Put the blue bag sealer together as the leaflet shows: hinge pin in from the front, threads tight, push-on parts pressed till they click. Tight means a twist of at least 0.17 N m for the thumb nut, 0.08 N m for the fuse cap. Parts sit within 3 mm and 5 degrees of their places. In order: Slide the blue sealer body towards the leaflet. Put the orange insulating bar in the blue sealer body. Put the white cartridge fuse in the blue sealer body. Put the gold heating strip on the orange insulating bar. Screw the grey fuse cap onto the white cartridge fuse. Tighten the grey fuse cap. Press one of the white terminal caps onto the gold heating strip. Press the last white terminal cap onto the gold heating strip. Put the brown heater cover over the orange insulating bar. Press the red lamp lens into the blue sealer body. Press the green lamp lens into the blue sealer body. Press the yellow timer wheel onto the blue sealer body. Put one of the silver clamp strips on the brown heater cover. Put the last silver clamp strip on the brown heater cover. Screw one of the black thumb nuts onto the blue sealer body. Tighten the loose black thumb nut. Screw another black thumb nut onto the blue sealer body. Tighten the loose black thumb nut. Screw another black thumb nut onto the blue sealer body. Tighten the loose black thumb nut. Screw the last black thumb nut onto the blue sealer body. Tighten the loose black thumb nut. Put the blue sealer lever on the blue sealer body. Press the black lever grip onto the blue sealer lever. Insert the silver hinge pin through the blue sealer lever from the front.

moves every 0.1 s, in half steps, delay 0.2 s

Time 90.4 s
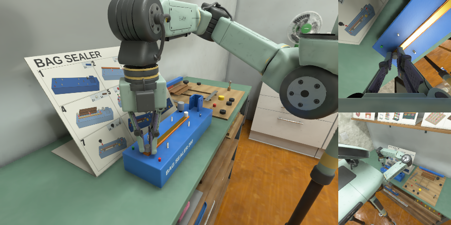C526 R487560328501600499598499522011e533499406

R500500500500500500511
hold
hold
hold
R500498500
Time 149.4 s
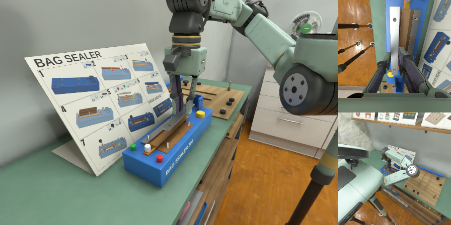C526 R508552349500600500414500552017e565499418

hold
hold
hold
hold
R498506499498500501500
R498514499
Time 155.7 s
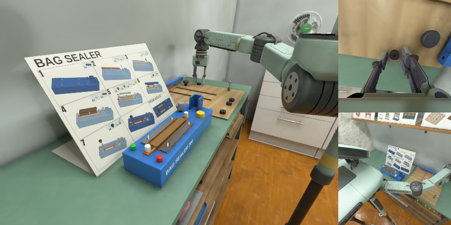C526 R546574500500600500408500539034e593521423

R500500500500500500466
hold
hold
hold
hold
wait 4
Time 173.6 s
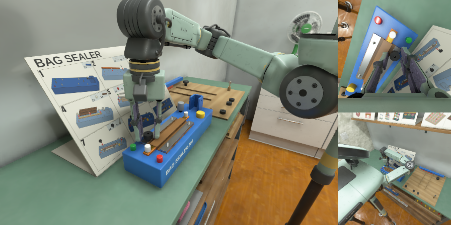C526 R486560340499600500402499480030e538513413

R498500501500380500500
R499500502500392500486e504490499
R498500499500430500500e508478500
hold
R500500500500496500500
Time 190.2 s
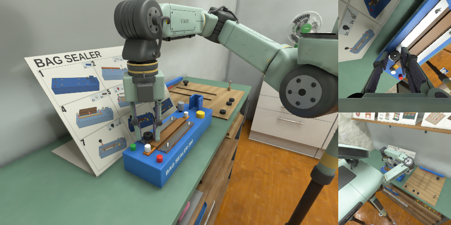C526 R486561340501600500594499535030e540505412

R500502500500442500500
R500502500500478500500
hold
hold
hold
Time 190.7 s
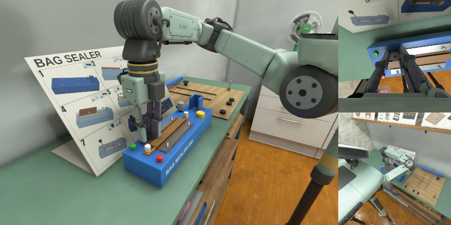C526 R486561340501600500564499576023e538509412

hold
hold
R498500499499508502500
R498500499499544502500
R498500499500586500500e509472496
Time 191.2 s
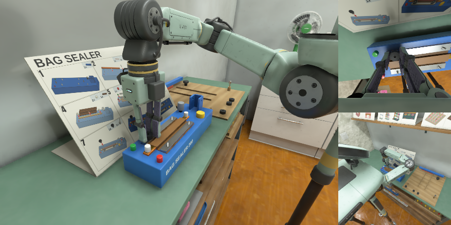C526 R486561340501600500565499576022e538509412

R499500498500608500500
R499500496500608500500
R499500496500570500500
R499500498500530500500
hold
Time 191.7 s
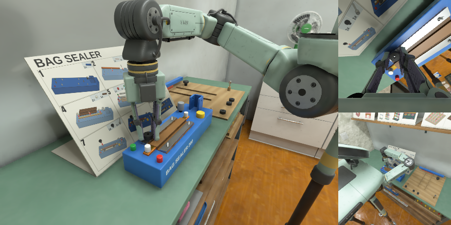C526 R486561340501600500599499513022e541500411

hold
R500500500499532502500e504494499
R500500500499556502500
R500500500500544500500
hold
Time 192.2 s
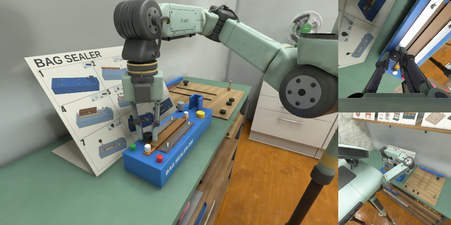C526 R486561340500600500600500494022e542498411

R499502498500506500500
hold
hold
R499500498498502499510
hold
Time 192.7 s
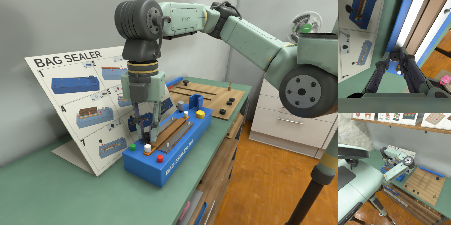C526 R486561340501600500598499481022e542497410

hold
hold
R502498501
R502486501
R501468504500498500500
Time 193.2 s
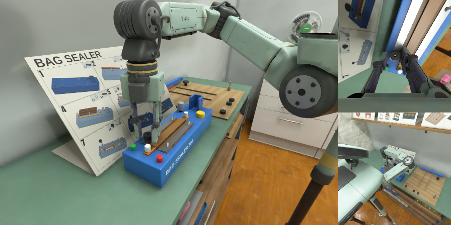C526 R485561340501600499598499481032e542497410

R512442518500486500500
R528432535500468500503
R548450559500446500500e561526534
R563480578500428500500e576558546
R570496590500418500500e595560545
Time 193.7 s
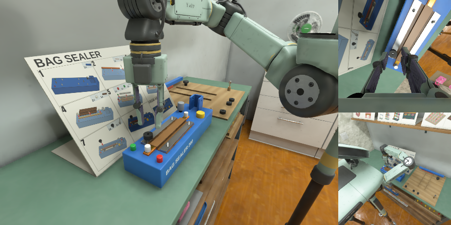C526 R489548345500600499600500496035e551497414

R572500591502416501500e614536532
R573500589502416499500e629504515
R574502591502416499500e636498503
R573500589501418498500e636494490
R574502591501416498500e632502481
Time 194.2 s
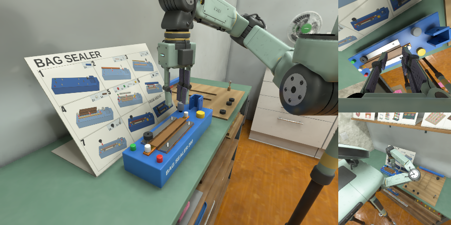C526 R508547368500600500576500565035e582505421

R573500589501416498500e629496469
R573500589502418499500e620500463
R575502589502416499500e615496453
R575504587500414500500e603502450
R576508584500416500500e591506449
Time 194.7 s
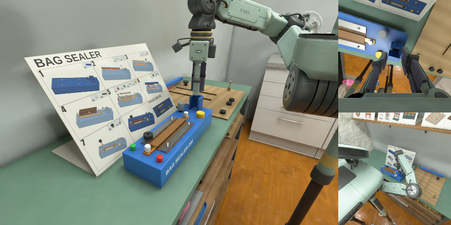C526 R527547392500600501511499599035e615506413

R579510582502416499500e583508448
R584514579502416499500e576504444
R583518573501416498500e567502444
R584522571501418498500e561502444
R586524572501416498500e554506449
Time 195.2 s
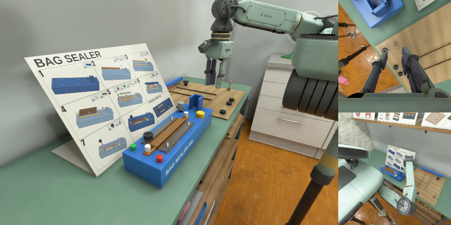C526 R548550414499600500440500580035e637508399

R588524570502416501500e545504450
R585528567502418501500e538518461
R567540552502436499500e527534478
R546556538501456498500e517544492
R520554518501478498500
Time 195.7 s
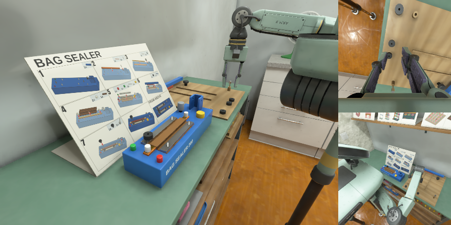C526 R570557431499600500402499519035e649512388

R505542505
R498522499502498499500
hold
hold
hold
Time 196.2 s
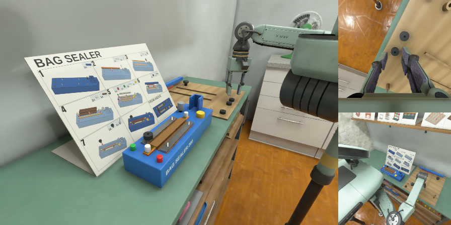C526 R574567435500600500400500505035e650518388

R500500500
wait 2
R500504500500510500500
R499508502500522500500
R499518502500532500500
R499528502500534500500
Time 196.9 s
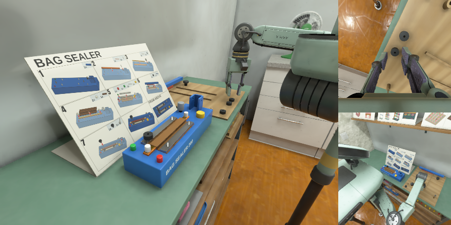C526 R574568435500600500401500512035e650518388

R499530502500524500500
R499526502499508502465
R500516500
R501506498500500500500
R500500500
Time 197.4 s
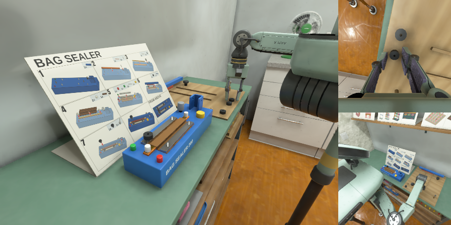C526 R574575435499600500404499529031e651520388

hold
hold
hold
hold
hold
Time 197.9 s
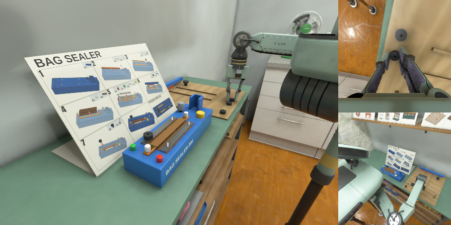C526 R574575435500600500404500529022e651520388

hold
R500486500
R500468500
R499440498500498500500
R491420493500494500500
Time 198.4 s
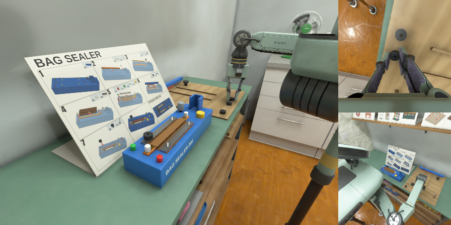C526 R574571435500600500404500529022e650518388

R471412477500476500500
R449424461498458499500
R426444444498440499500e465460530
R413464432498426499500e456450531
R406476428500422500500e449464540
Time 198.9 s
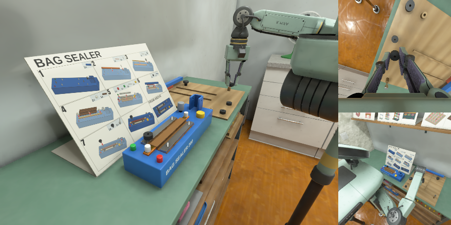C526 R564552428500600500400500501022e645508391

R406480426499422502500e440488552
R405482424499420502500e432496558
R409484423498422501500e423496560
R410488419498420499500e415496559
R413494416500422500500e407498557
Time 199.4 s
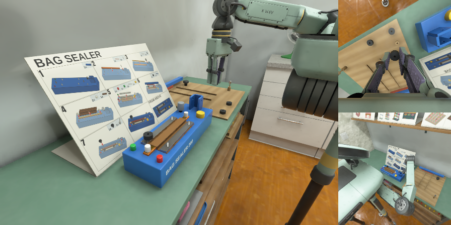C526 R540546408500600500423500436022e629503404

R418498415499424502500e401502551
R418498413499422502500e393500547
R419500411498422501500e385502541
R419500409498422501500e375500532
R423502412500424500500e371504524
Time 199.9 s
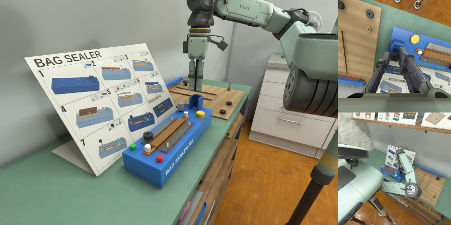C526 R518545385500600500485500401022e601502417

R427506419499428502500e369520517
R443524436499444502500
R463544461498466501500
R483546481499484502500
R493536494
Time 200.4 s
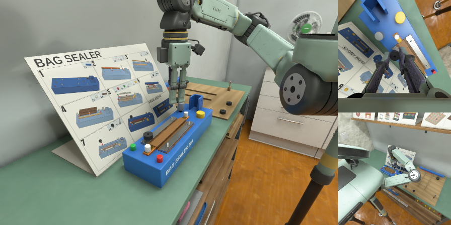C526 R502550367500600500540500408022e572506421

R500520500
hold
hold
R500500500
hold
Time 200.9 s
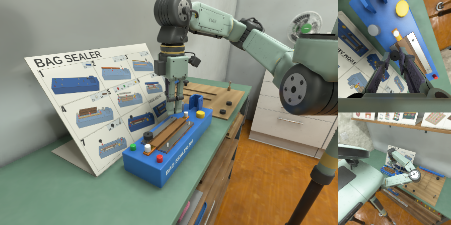C526 R501555366500600500541500409022e571508422

hold
R500508500
R501516498499500498500
R501520498
R500516500
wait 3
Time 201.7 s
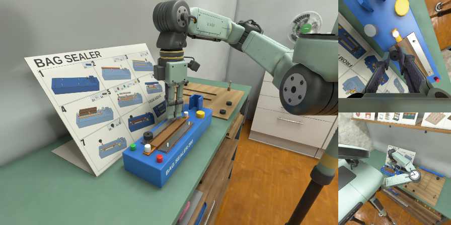C526 R501559366501600500541499409022e571510422

R500506500
R500510500500508500500
R500508500500548500500
R500506500500592500500
R500506500500616500500e522448487
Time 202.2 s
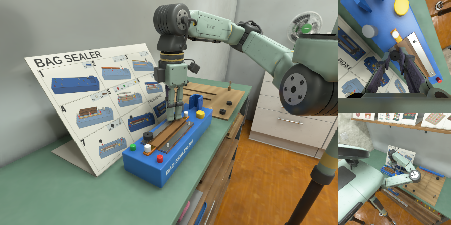C526 R501560366501600499529499404022e571509422

R500506500500618500500
R500506500500620500500e512476493
R500506500500622500500e507492498
R500506500500620500500e502502501
R500506500500622500500e499506502
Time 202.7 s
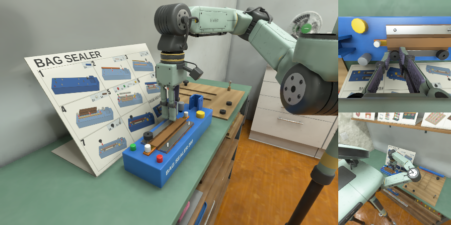C526 R502560366500600499430499428022e575500419

R500506500500622500500e502500501
R500506500500620500500e499506502
R500506500500622500500e500500500
R500506500500622500500e498504501
R498506499500622500500e498502501
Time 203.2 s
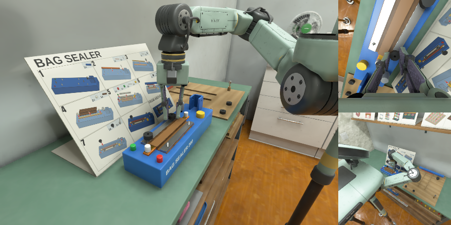C526 R502560366499600500404499528022e575500419

R498506499500620500500e498500499
R498506499500624500500e494504500
R498506499500624500500e498498499
R498506499500624500500e495506503
R498506499500620500500e498502501
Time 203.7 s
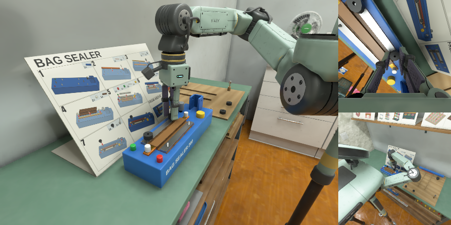C526 R502560366499600501483499598022e574500419

R498506499500622500500e499504504
R498506501500620500500e497506503
R498506501500622500500e498498499
R499506502500620500500e500500500
R499506502500622500500e501496498
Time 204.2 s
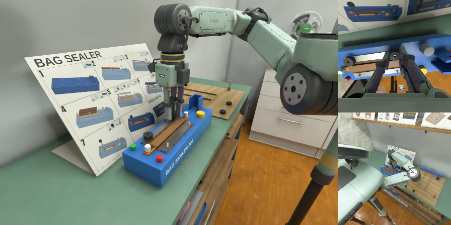C526 R501560365500600501579500562022e574500419

R499506502500620500500e499506502
R499506502500620500500e502494499
R499506502500616500500
R499506502500576500500
R500506500500530500510
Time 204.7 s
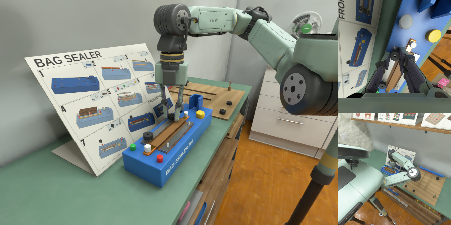C526 R501560366500600500592500461022e574497418

R500506500500506500509
hold
R500500500
R500500500500492500500
R500500500500452500500e493528510
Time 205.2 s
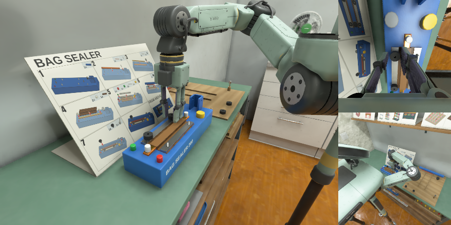C526 R501560366501600500586500449031e575495418

R500500500500408500500
R500500500500384500500
R500500500500378500500
R501500498500380500500e482556514
R501500498500380500500
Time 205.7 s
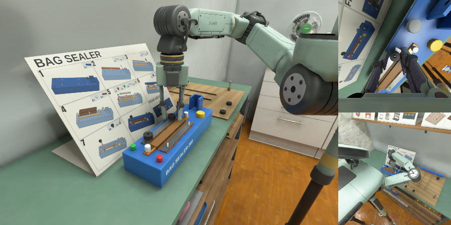C526 R501560366500600500597500523031e572506421

R500500500500380500500e489524503
R500500500502380501500e497512503
R500500500502380501500e498506501
R500500500500380500500e500504500
R500500500500382500500e501498498
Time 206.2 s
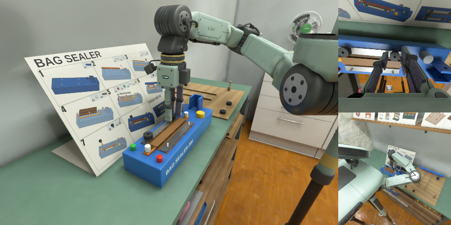C526 R501560365499600501523499597031e570514423

R502500501500380500500e506502502
R502498501500382500500e504502501
R500500500500382500500e502500501
R500500500500382500500e501496498
R500500500500380500500e502500501
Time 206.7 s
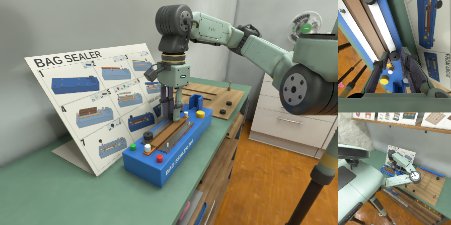C526 R502560366499600500425499566031e570514423

R499500502500382500500e500502500
R499500502500382500500e500500500
R500500500500378500500e500500500
R500500500500382500500e498500499
R500500500502378501500e498500499
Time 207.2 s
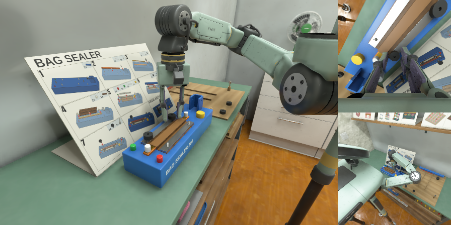C526 R502560366499600499406499465031e571514423

R500500500502380501500e498498499
R500498500500380500500e498498499
R499498502500390500485e500498500
R499500502500428500500
R500500500500472500500
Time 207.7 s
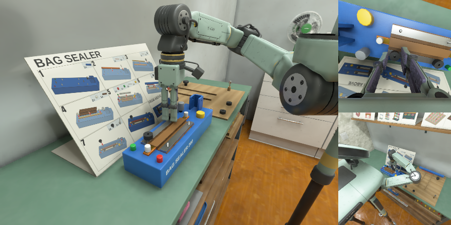C526 R501560366500600499487499401030e570514423

hold
hold
R500500500
R500500500500508500493
R500500500500548500500e510472494
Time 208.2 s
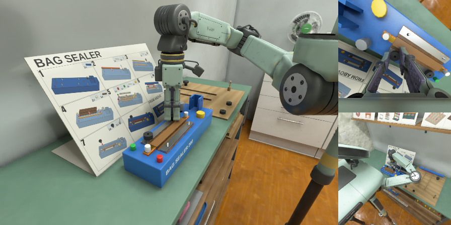C526 R501560366500600499499499400022e570514423

R500500500500594500504
R500500500500616500500
R500500500500620500500
R500500500500622500500
R500500500500620500500e508474492
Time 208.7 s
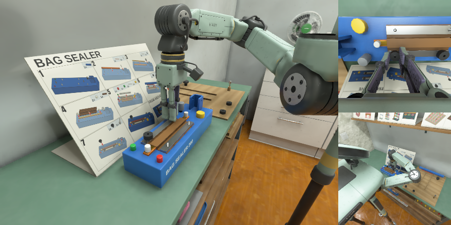C526 R502560366500600499430499429022e574504421

R500500500500620500500e501496498
R500500500500618500500e498500499
R498500499500618500500e498504501
R498500499500620500500e499494498
R498500499500620500500e498502501
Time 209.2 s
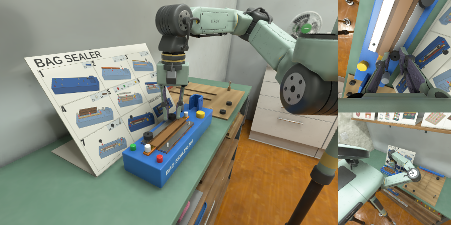C526 R502560366499600500404499529022e575501420

R500500500500618500500e498500499
R500500500500620500500e498500499
R500500500500620500500e498502501
R500500500500620500500e498496499
R500500500500622500500e498502501
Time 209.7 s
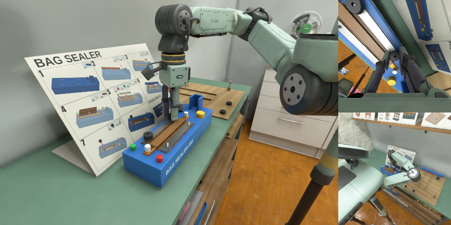C526 R502560365499600501482499598022e574501420

R499500502500620500500e498498499
R499500502500620500500e498504501
R499502502500618500500e498504501
R500502500500622500500e499504502
R500502500500620500500e502494499
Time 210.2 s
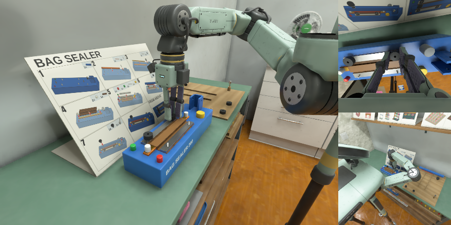C526 R501560365500600501579499561022e573501420

R500502500500612500500e501496498
R500502500500572500500
hold
R500502500500504500500
hold
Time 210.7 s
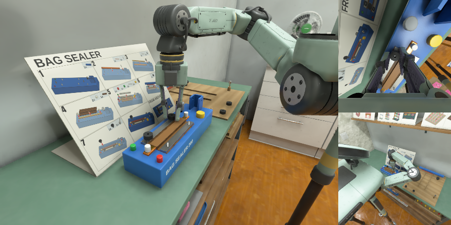C526 R501560366501600500600499490022e574499419

R500502500500508500500
R500502500500548500500e504482493
R500502500500584500500
R500502500500566500500
R500502500500528500510
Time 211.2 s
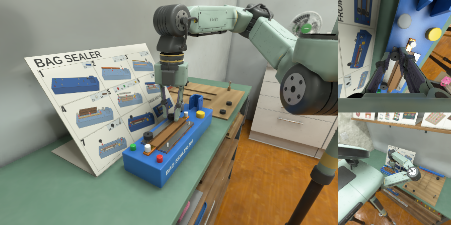C526 R501560366501600500592500460022e575496418

R500502500500504500508
hold
hold
R500498500500492500500
R500498500500452500500
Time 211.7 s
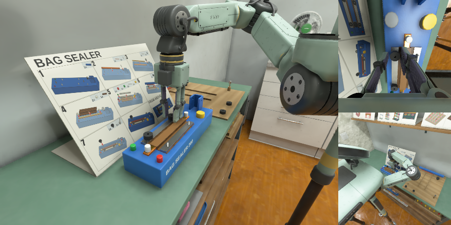C526 R501560366501600500586500449030e575494417

R500500500500408500500e488548520
R500502500500384500500
R501500498500378500500
R501500498500380500500
R500500500500378500500e482556514
